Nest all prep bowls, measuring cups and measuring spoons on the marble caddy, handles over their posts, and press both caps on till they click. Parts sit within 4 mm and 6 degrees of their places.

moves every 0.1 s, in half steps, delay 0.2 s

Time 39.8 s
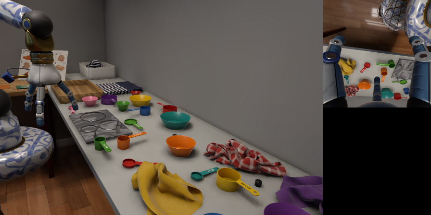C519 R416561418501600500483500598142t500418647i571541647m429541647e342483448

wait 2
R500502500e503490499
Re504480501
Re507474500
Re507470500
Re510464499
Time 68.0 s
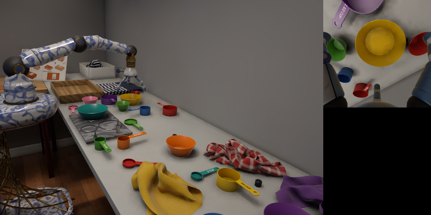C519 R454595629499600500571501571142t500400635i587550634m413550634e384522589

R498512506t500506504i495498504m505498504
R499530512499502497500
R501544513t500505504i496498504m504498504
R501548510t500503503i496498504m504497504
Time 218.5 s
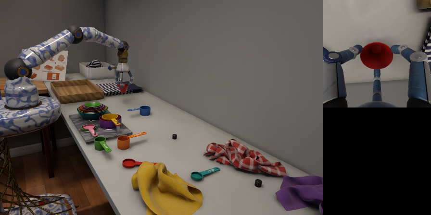C519 R440586631501600501509499600070t500456647i537521647m464521646e383509578

R461470393497516501500
R460482390499516502500e452430442
R460490390498516503500
R459496389496516502500
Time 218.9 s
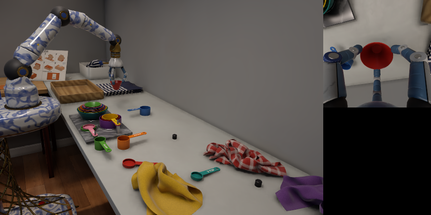C519 R432578608501600501520499598070t500456647i537521647m464521646e373487563

R460498387496516502500m507497499
R461498385499516502500
R461498388499518502500
R461498388496518502500
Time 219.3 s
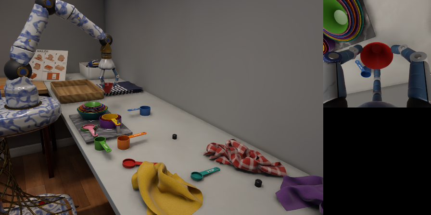C519 R423577584500600501532499595070t500456647i537521647m464521646e364475550

R464500395496516502500
R468500404499514502500
R475500429499510502500
R483498453497506501500
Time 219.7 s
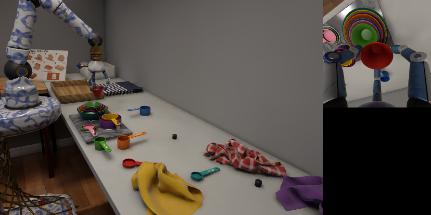C519 R414577560500600501543499590070t500456647i537521647m464521646e355469535

R493500478497504501500
R497500493
R501500498
R501498498499500502500
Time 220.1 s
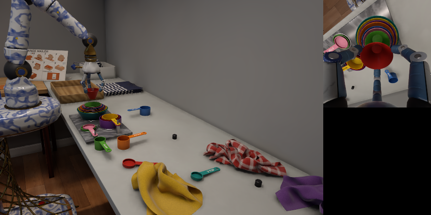C519 R411577552500600500547500588070t500456647i537521647m464521646e350467529

R500498500
hold
R500502500
R499516502
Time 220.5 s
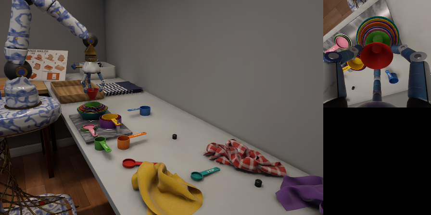C519 R411577552499600500548501588070t500456647i537521647m464521646e350467529

R498530503502500501500
R498540503
R499544502
R500546500
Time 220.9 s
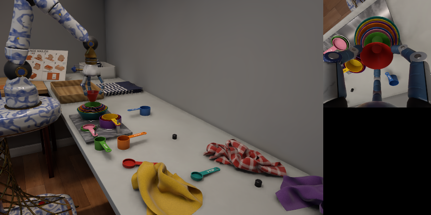C519 R411582552498600500548500588070t500456647i537521647m464521646e352467531

R500546500
R498538499
R498528499
R500514500
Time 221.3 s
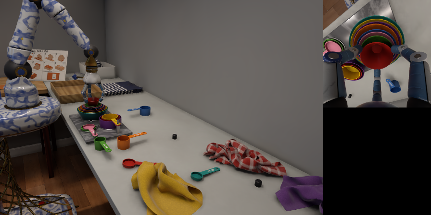C519 R411592552498600500548501588070t500456647i537521647m464521646e358470536

hold
hold
Rt500497500i504502501m496502501
Rt500496500
Rt500495500
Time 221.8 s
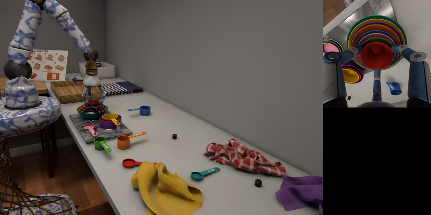C519 R411595552499600500548500588070t500456647i537521647m464521647e361471538

Rt500498500i503502500m497502500
Rt500501500
Rt500503500i502502500
Rt500503500i502502500m498501500
Rm498501499
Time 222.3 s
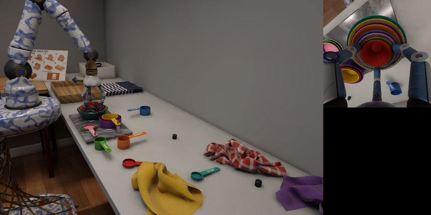C519 R411595552499600500548500588079t500452647i542524647m459524647e361471538

Ri502501499
Rt500501500i502501499m498501499
Ri502501499
hold
R500498500t500495500i500499500
R508484503500506500500t500489500i504502500m495503500
R519468508500514500500t500489500m494503500
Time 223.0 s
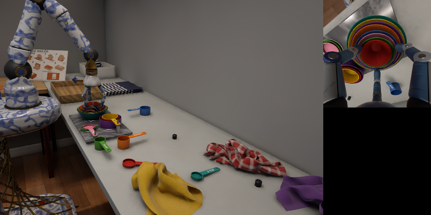C519 R411595552499600500548500588082t500455647i545526646m456525646e361471538

R543470519500532500500i504503500
R565482529498552499500
R582494535498564499500
R587500539498570499500
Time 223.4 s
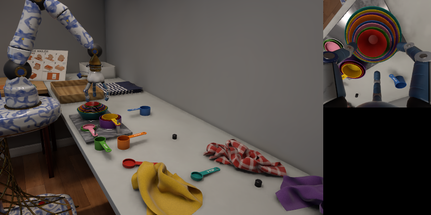C519 R418589555499600501563500578096t500444647i548528647m451528646e361471538

R589500540500572500500e548544558
R589500540501572498500
R589502540499570497500
R590502538499570497500
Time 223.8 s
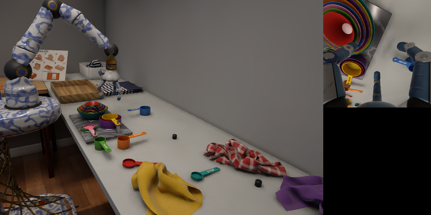C519 R437589563498600500594502534097t500443647i549529647m451528646e371479550

R590502538499572497500
R590502538499572497500
R590504538499572497500
R590508538499570497500
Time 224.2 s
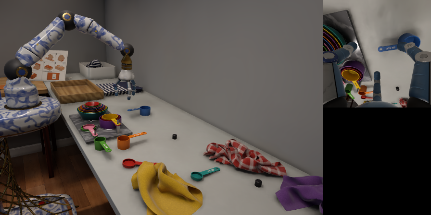C519 R457589572498600500598501479097t500443647i549529647m451528646e383492560

R585520535501566496500
R574532530502558497500
R547536519502538497500
R523534508501518498500
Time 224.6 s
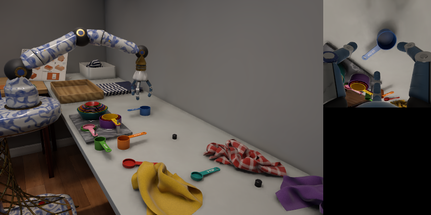C519 R476591580499600499575500433097t500443647i549529647m451528646e396511565

R508520503501506498500
hold
R500500500
hold
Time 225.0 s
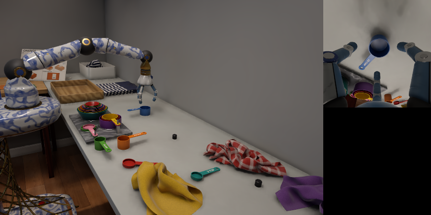C519 R481597582499600499565500424097t500443647i549529647m451528646e403522564

R501504498t500503500i498498500m503498500
R507526497500502500500t500506500i496497500m505497500
R511548495t500505500
R508554496i495498500m505497500
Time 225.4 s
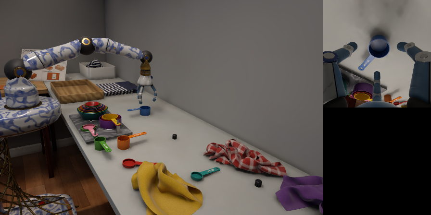C519 R481598582500600500565500424095t500445647i548528647m452528646e403522564

R502546497501500498500t500502500i495498500m505497500
R500526500t500504500i496498500m505498500
R500508500t500504500i496497500m505498500
R500500500t500505500i496497500m504498500
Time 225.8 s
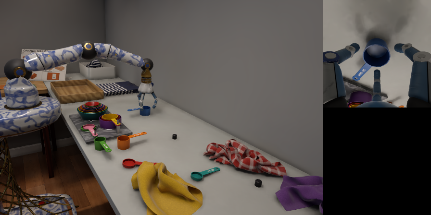C519 R482609581500600500564500423083t500449647i543525647m458524646e405528564

Rt500505500i496497500m504497500
Rt500505500i496498500m504497500
Rt500505500i496498500m504497500
Rt500505500i496498500m504498500
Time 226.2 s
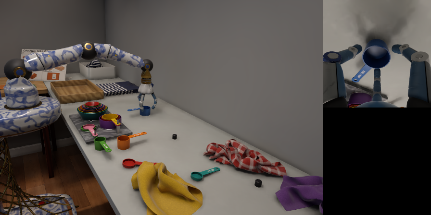C519 R483609581500600500564500424073t500455647i539522647m462522646e405528564

Rt500505500i496498500m504498500
Rt500505500i496498500m504498500
Rt500500499i496497500m499500500
Rt500501500i499499500m501499500
Rt500505499i495497499m505496499
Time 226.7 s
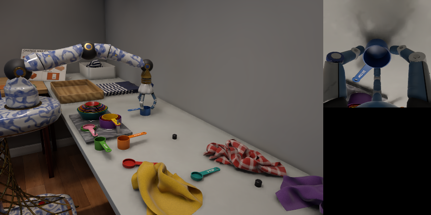C519 R483609581500600500564500424063t500461647i534520647m466520647e405528564

Rt500509499i492495498m511494498
Rt500511498i489494497m513493497
hold
Ri489494497m511493497
R500496500
R500478500
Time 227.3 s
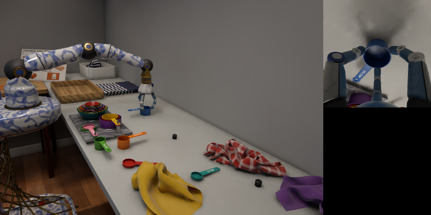C519 R483609581500600500564500424060t500462647i533519647m467520647e405528564

R498454496500498500500
R488428482500486500500
R476410467500474500500
R458418444500456500500e455404492
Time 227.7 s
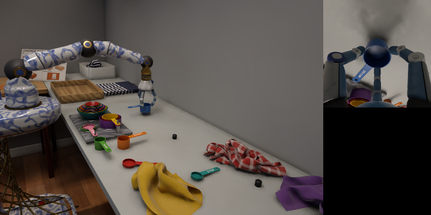C519 R482602581501600500566500425060t500462647i533519647m467520647e404525564

R444438422499438502500
R435460409499430502500
R433478405499428502500
R431490404498426503500
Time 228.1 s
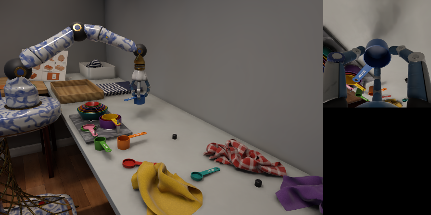C519 R472587567501600501589499455060t500462647i533519647m467520647e395505561

R431496404496424502500
R431500404497424501500
R432500407499426502500
R435500409498430503500
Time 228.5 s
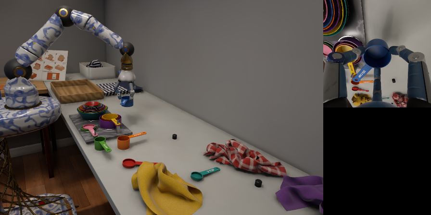C519 R457585546501600500599499511060t500462647i533519647m467520647e385487550

R442504418498436503500
R458512441499454502500
R475518465499474502500
R490512486499488502500
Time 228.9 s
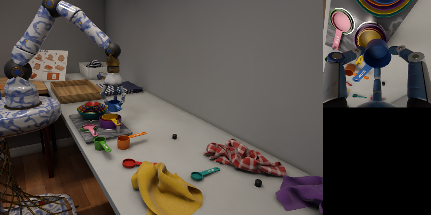C519 R443586528501600500582499557060t500462647i533519647m467520647e377478537

hold
hold
hold
R494508501497502501500
R489516502497504501500
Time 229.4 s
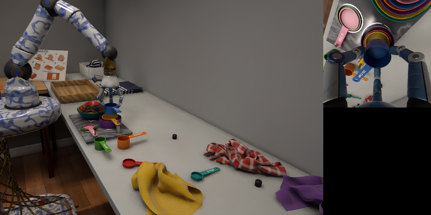C519 R441588525500600500577500564060t500462647i533519647m467520647e377477534

R492526502
R497532501
R500534500
R500532500
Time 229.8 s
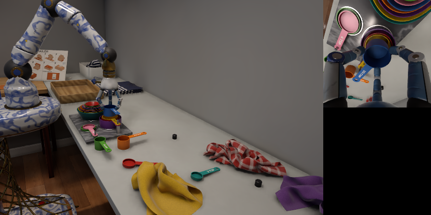C519 R440592525500600498578501563060t500462647i533519647m467520647e378478535

R498530499e518514509
R498526499
R500516500
Rm510492497
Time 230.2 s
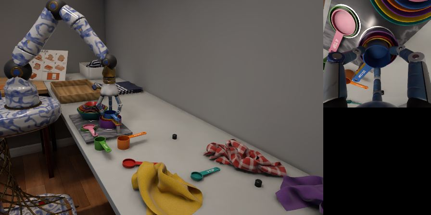C519 R440599525500600498578501563060t500462647i533519647m467520646e382481537

hold
hold
Rt500505499i494497499m505496499
Rt500501500i500500501m501500500
Rt500499500i501500500m499501500
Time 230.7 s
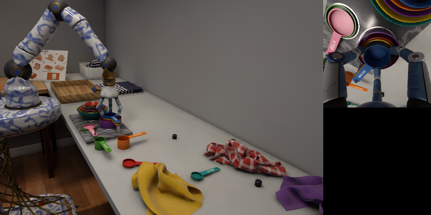C519 R440601525500600498578501563061t500461647i533519647m467520647e383482537

Rt500498500i502501500m499501500
Rt500498500i502501500m498501500
Rt500497500i503502500m498501500
Rt500492500i509505500m493504500
Rt500490500i514508500m490505500
Ri515509500
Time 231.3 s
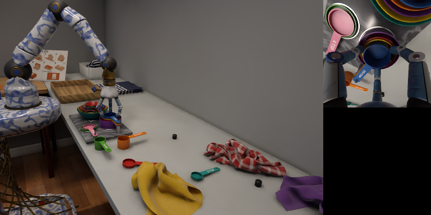C519 R440601525500600498578501563065t500459647i534520647m465521647e383481537

Ri507505500
Ri500501500
Ri497498500m499500500
R501488498
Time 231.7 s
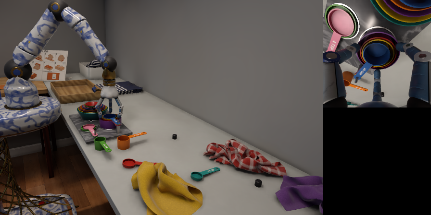C519 R440601525500600498578501563088t500449647i548527647m456526647e383482537

R504470493500498500500
R514458471500494500500
R529458438502488501500
R544468412502484501500
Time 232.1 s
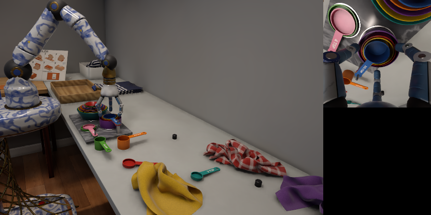C519 R440598524500600498578501563087t500449647i545526647m456526647e382480536

R551484397500480500500
R555494392500478500500
R554500389500480500500
R552506393501480498500
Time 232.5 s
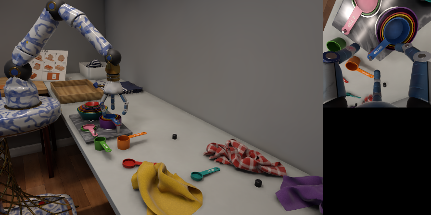C519 R449591507500600499570501572087t500449647i545526647m456526647e386482528

R548514402501480498500
R536522423501486498500
R523530455499492497500e527532477
R509526482
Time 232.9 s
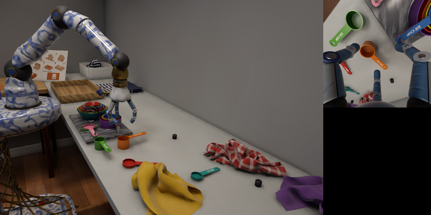C519 R460592484499600500557501582087t500449647i545526647m456526647e397491515

R502512497
hold
hold
hold
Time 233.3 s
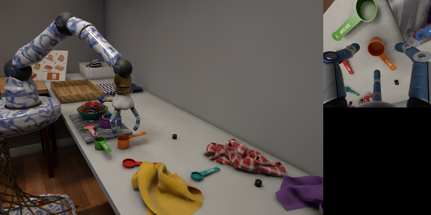C519 R463597477500600500554500584087t500449647i545526647m456526647e401496512

hold
R501526498t500502500i498499500m502499500
R504552498500498500500t500505500i496498500m504497500
R504558498i496498500
